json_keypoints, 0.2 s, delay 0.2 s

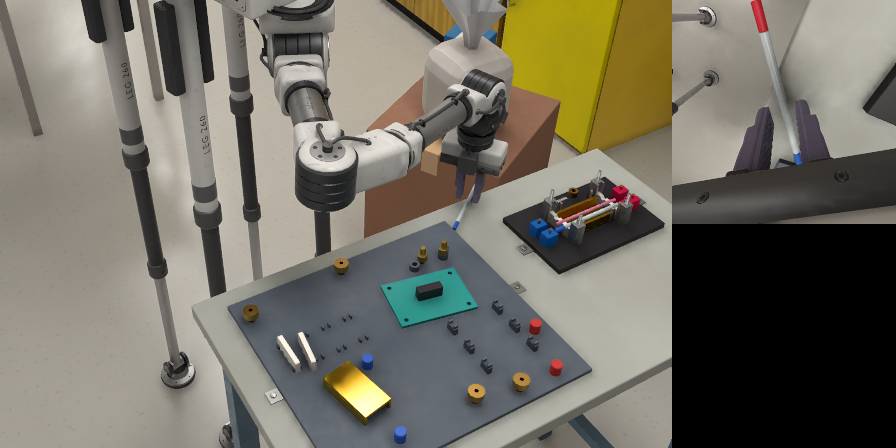R 541 149 21, 0 -1 -100, 93 37 0, 22. Base. Camera 1258 -885 1038, -54 52 -66, 70 72 0
{"arm": {"points": [541.0, 150.1, 140.5, 521.6, 141.4, 20.6, 560.7, 156.9, 20.5]}, "base": [0.0, 0.0, 0.000]}

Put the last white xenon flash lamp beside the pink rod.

{"arm": {"points": [539.9, 153.3, 127.3, 520.5, 144.8, 7.3, 559.6, 160.2, 7.3]}, "base": [-0.1, 0.0, 0.000]}
